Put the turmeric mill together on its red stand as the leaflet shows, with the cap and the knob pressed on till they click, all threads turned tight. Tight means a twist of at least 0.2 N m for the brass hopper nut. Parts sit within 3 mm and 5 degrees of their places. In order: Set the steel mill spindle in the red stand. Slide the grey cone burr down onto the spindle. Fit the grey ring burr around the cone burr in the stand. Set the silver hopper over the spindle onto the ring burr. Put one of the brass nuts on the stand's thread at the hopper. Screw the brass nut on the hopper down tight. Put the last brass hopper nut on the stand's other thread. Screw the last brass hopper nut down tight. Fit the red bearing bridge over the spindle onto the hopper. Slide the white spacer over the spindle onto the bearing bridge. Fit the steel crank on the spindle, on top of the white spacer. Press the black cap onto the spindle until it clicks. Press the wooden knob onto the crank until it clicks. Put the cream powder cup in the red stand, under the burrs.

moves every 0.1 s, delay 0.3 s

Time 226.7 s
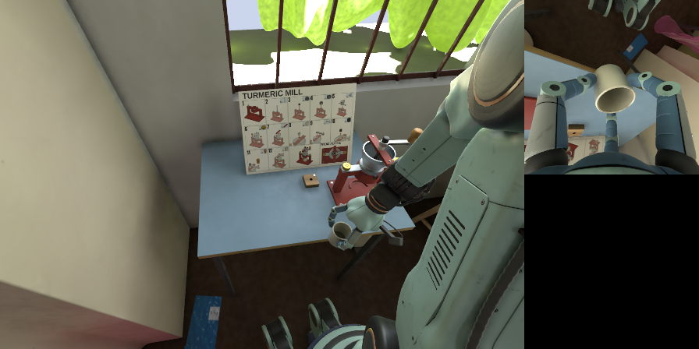C550 R558655320471596495405471487051t500468647i529517646m470517647e555519287

R508485503500503500500
R511488504500513500500
R514496505500523500500
R517501507499526500500
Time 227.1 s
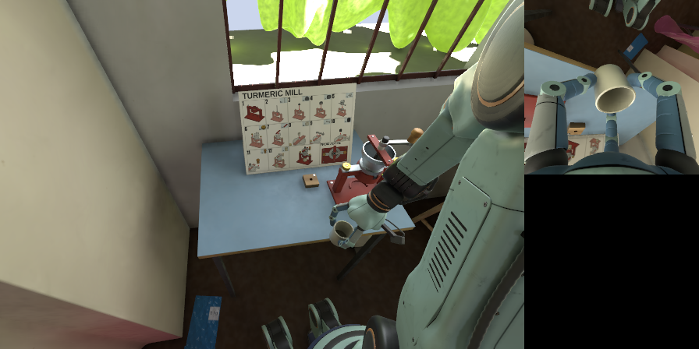C550 R560651320471596495405471488051t500468647i529517646m470517647e554518284

R520502508499527500500
R521502509500527499500
R521501509500527499500i489494497m513493496
R521501509500527500500
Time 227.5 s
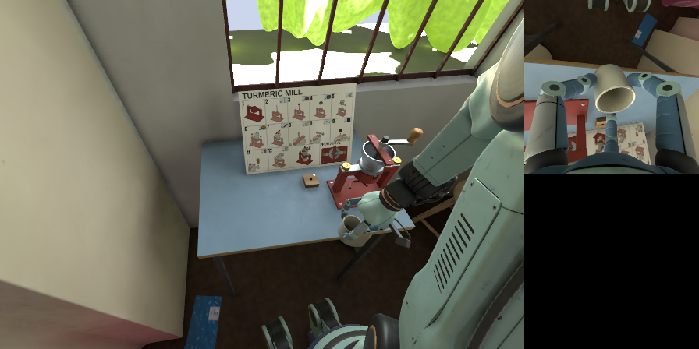C550 R567651324471596506408471525051t500468647i529517646m470517647e557517283

R522501509500528500500
R522502509500527499500
R521502509500527499500
R521501509500528500500
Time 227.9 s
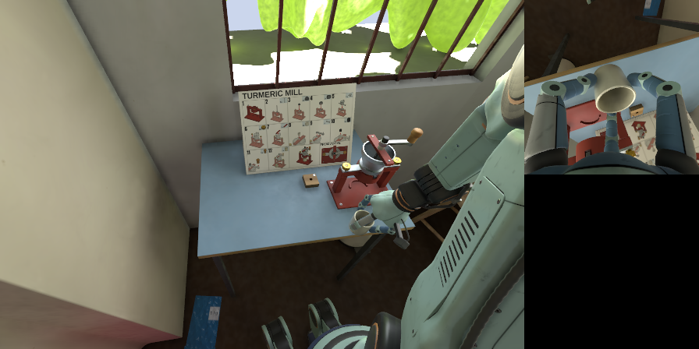C550 R577651328476596517426471560051t500468647i529517646m470518647e560518284

R521501509500527500500
R521501509500527499500
R519502510500527499500
R514503514500521500500
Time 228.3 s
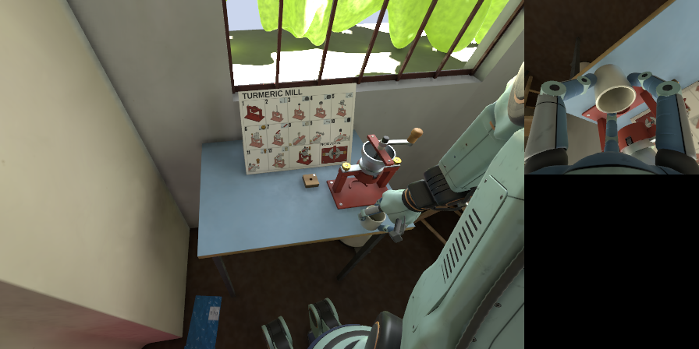C550 R586652332485596524456472585051t500468647i529517646m470518647e562519285

R509504518500514500500
R503504522500507499500
R498505525
R496506526500500500500
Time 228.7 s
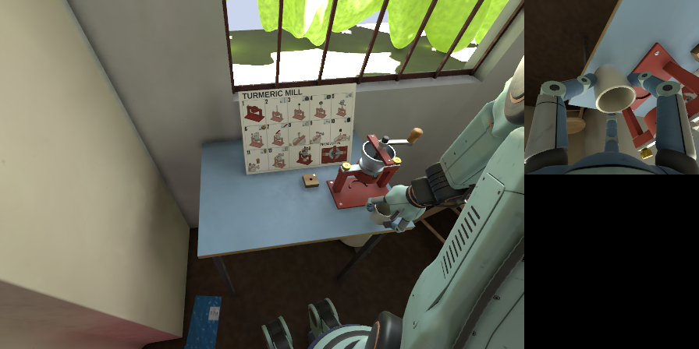C550 R593654338494596527486472595051t500468647i529517646m470518647e564520288

R496506525
R497505522
R497504518
R499501510
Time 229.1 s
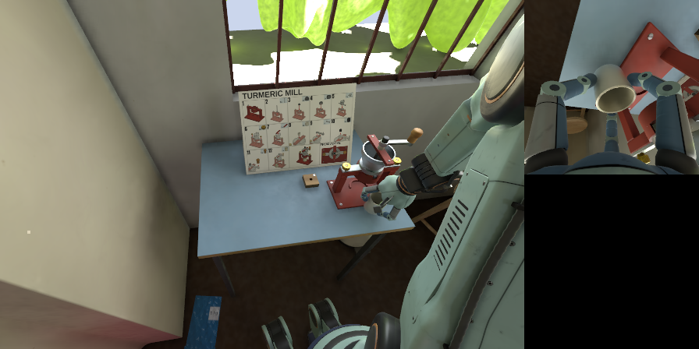C550 R592656349495596527487473595051t500468647i529517646m470518647e564524294

hold
hold
hold
R499503501
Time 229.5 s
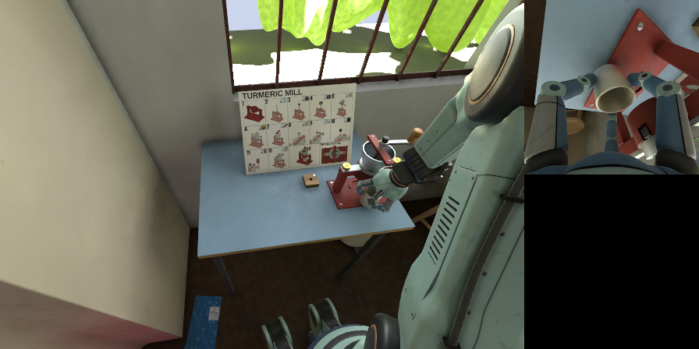C550 R591657354495596527487473595051t500468647i529517646m470518647e565526297

R499506501
R499507501
R500506501500500499500
R500504501
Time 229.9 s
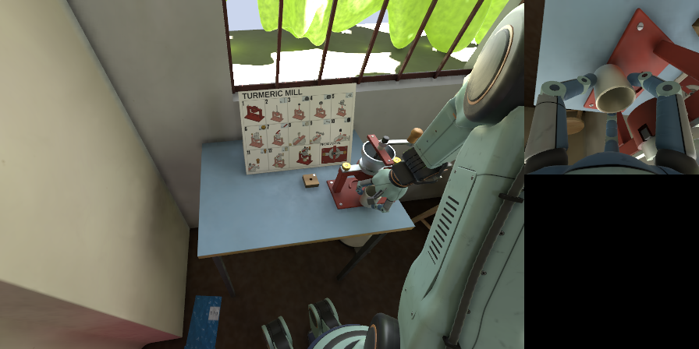C550 R591658355495596527487472595051t500468647i529517646m470518647e565527298

hold
hold
Rt500507498i491496497m509494497
Rt500503499i497498499m503498499
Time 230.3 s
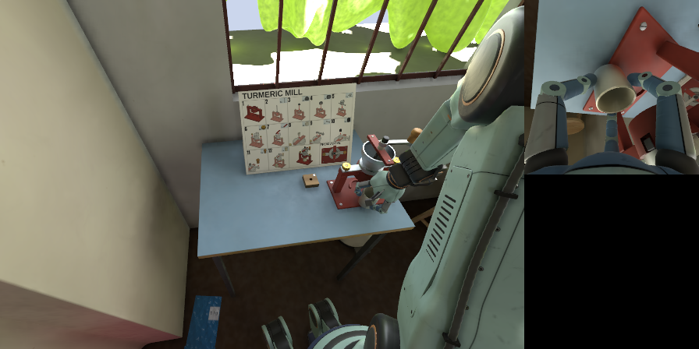C550 R591660355495596527487473595051t500467647i529517646m470518647e565528299

Rt500499500i501500500m499501500
Rt500497500i503501500m498501500
Rt500495500i504502500m496502500
Rt500483500i514508500m487507500
Rt500486500i511506500m489506500
Rt500491500m493504500
Rt500498500i502501500
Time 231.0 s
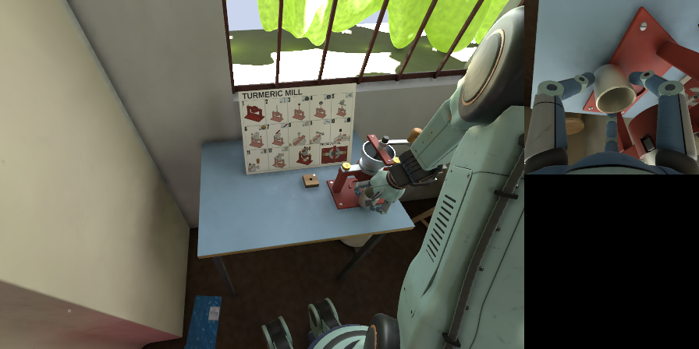C550 R591660355496596527487472595065t500460647i535520646m464521647e565528299

hold
R500500499
R501499492
R502499484
R503499477
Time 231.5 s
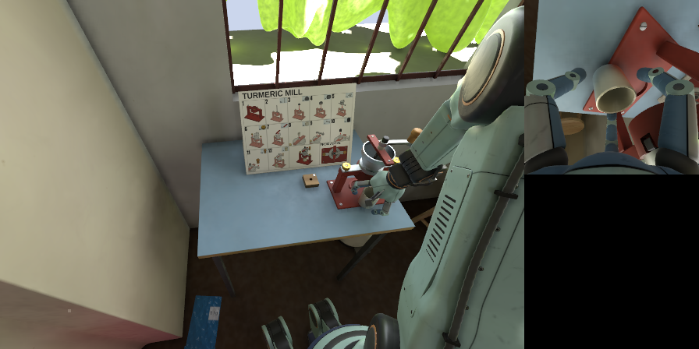C550 R591660355495596527487472595082t500451647i543524646m458525647e565528299

R503499475
R502499484
hold
R500501500
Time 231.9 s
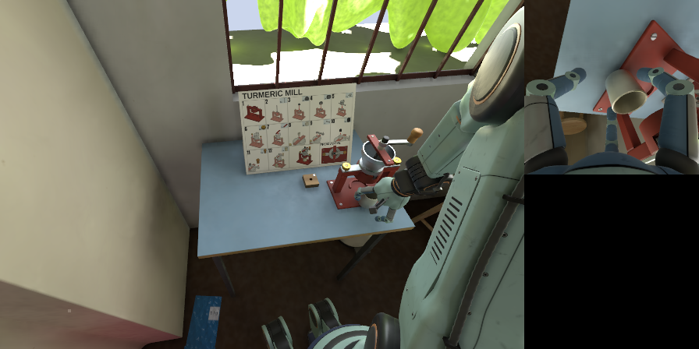C550 R592660346496596528487472595082t500451647i543524646m458525647e565525295

hold
R500500499t500506500i495497500m505497500
R500501496501500501500t500512500i489494500m510494500
R501502493503500501500t500512500m510494500
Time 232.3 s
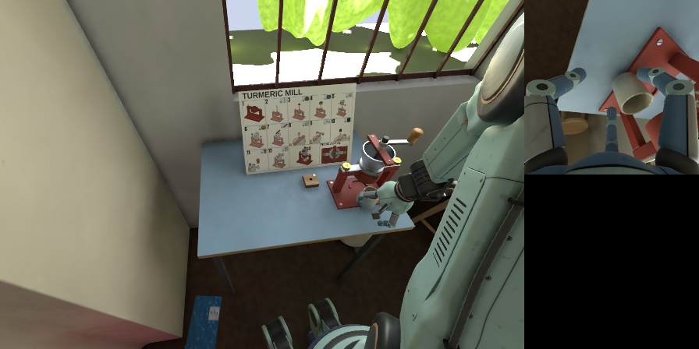C550 R592660345496596527487472595082t500451647i543524646m458525647e566525295

R502502492505500501500t500512500i489494500m511494500
R502501492505500500500t500513500i490494500m511494500
R501501493504500500500t500512500i490494500m511493500
R501502495504500501500t500503499i497498499m504497499
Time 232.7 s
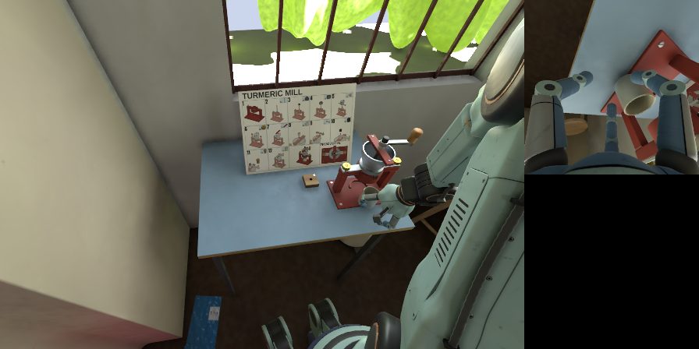C550 R593660342494595531487468594057t500464647i532518647m468519647e567524294

R500502497505500501500t500506498i492496498m508495497
R500502498505500501500t500502499i498499499m503499499
R500502500504500500500t500506499i494497499m506497498
R500502501504500500500t500507498i492496497m508495497
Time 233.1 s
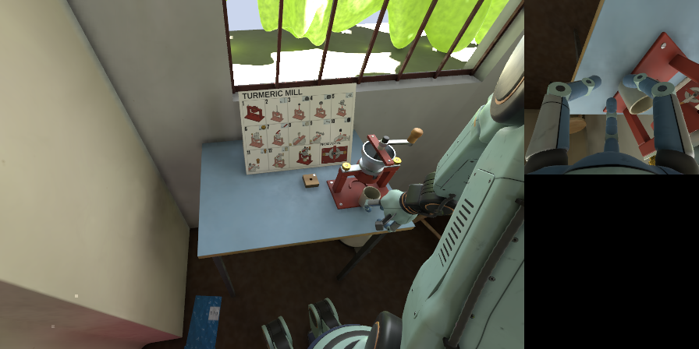C550 R593661340494592538488462591036t500474646i523513646m478513646e568524293

R499502501504500501500t500499501i500500501m500500501
R500501502505500501500m496502502
R500501503505500500500
R499501504504500500500i502501501
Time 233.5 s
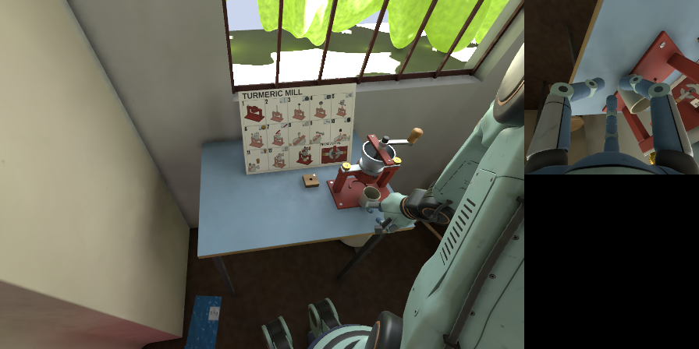C550 R593662341493590544488456589022t500481645i517510644m485509644e570525294

R499502504504500500500
R500502504504500500500
R500501503503500500500
hold
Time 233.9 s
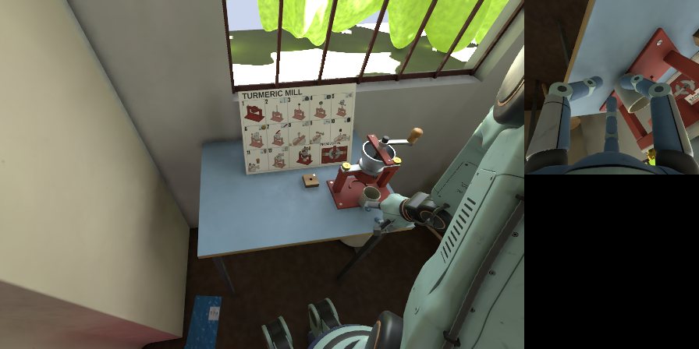C550 R593662342493586550488450586031t500476646i520512646m480512646e571526296

hold
R499499504
R499499510
R499500514
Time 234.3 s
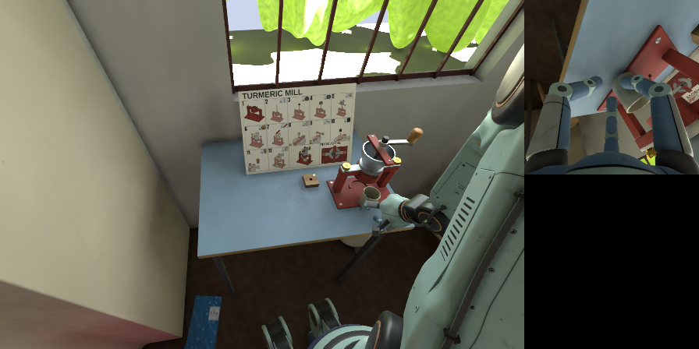C550 R593662343493585552488448584031t500476646i520512646m480512646e572527296

R498500516
R497500516
R497500516
R498500516
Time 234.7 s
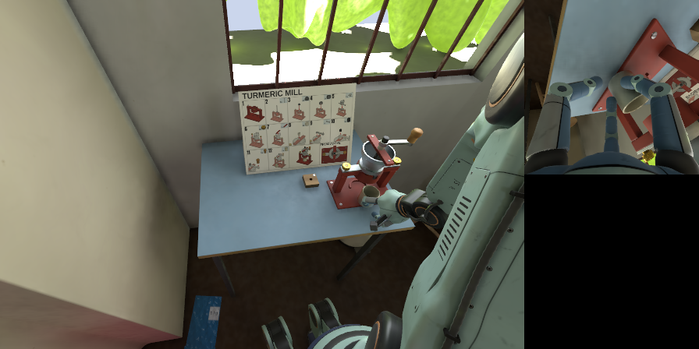C550 R592662349493585552488448584031t500476646i521512646m479512646e571528298

R498500516
R497500516
R498500516
R498500513
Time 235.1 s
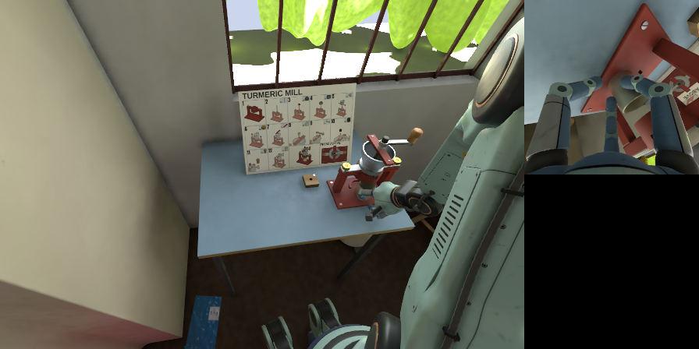C550 R591662356493585552488448584031t500476646i521512646m479512646e570529300

R499500510
R500500505
R500500502
hold
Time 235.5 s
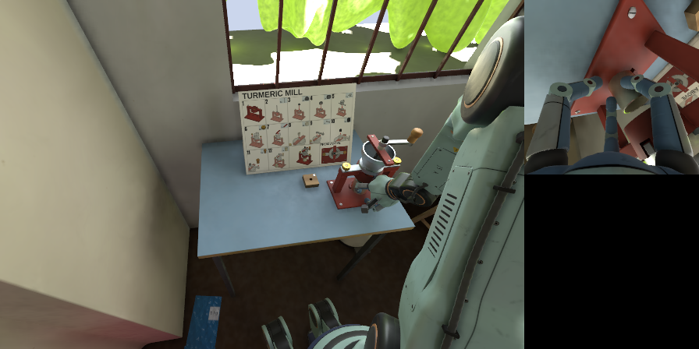C550 R590662361493585552488448584031t500476646i521512646m479512646e569530302

hold
R501498490t500493500i506504500m494505500
R503495479t500481500i518512500m482512500
R504489471t500477500i520512500m479512500
R504484469m485508500
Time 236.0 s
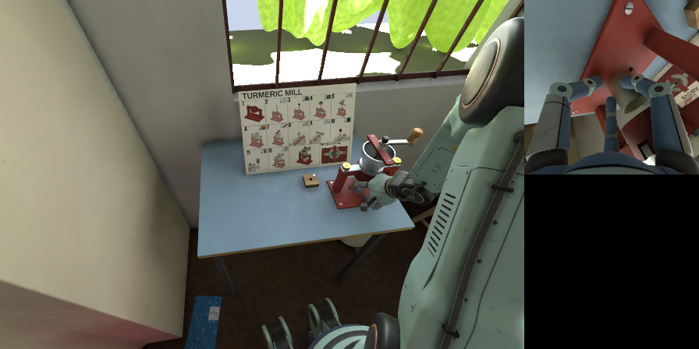C550 R590662360493585552488448584034t500475646i522512646m478512646e569530301

R504484476498501500500
R503486485495500499500
R501486491494500499500
R501484493494500499500
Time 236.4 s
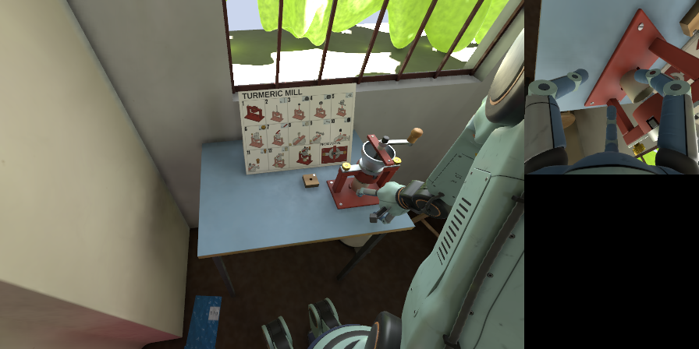C550 R592656348493586551488448585078t500452646i541524646m459523646e568524293

R501481493495500499500
R501479493495500500500
R501478493494500500500
R501478493494500499500
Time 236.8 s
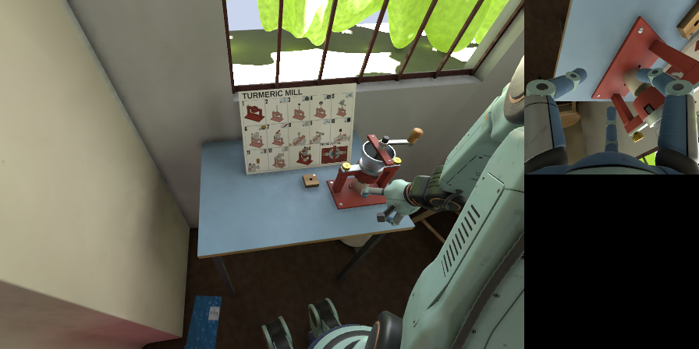C550 R593649344495590544487455589080t500452646i541524646m458524646e563519286

R501479494495500499500
R501479494495500499500
R501479493494500499500
R501482494495500500500
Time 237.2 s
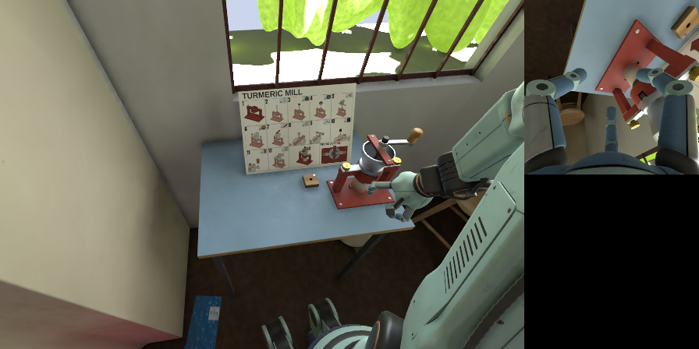C550 R593639341495593537487463592080t500452646i541524646m458524646e557515278

R501490496497500500500
hold
R500500500
hold
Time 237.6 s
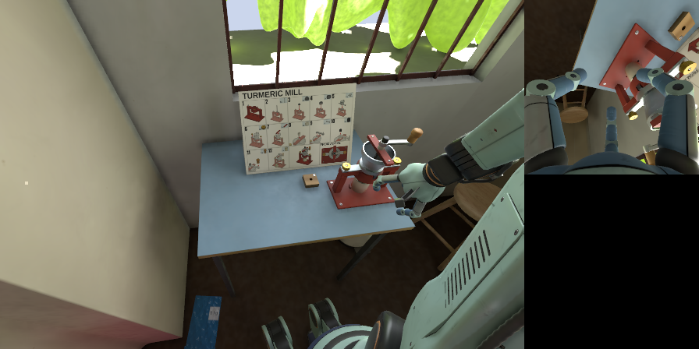C550 R593632338496595531487469594080t500452646i541524646m458524646e554513272

hold
hold
hold
hold
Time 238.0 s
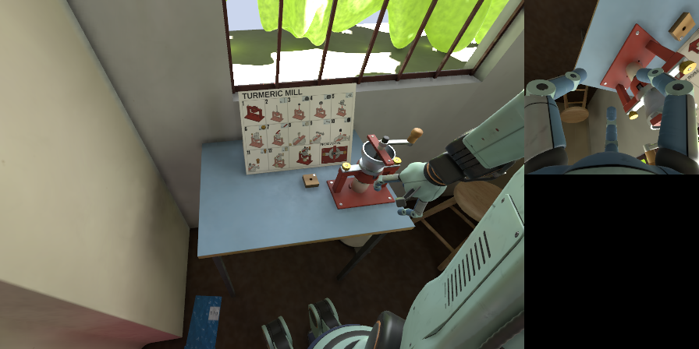C550 R593632338496595530487469594080t500452646i541524646m458524646e553513272

hold
hold
hold
hold
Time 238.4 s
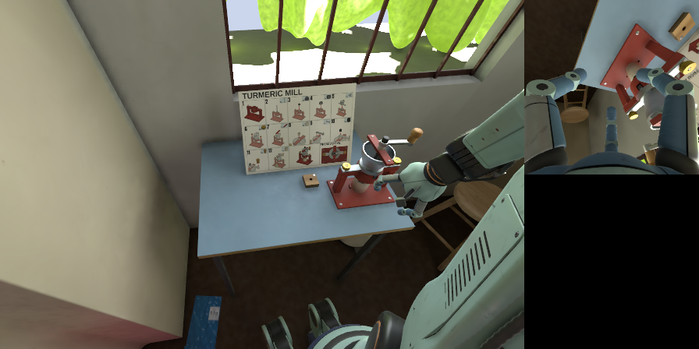C550 R593632338496595530487469594080t500452646i541524646m458524646e553513272

done
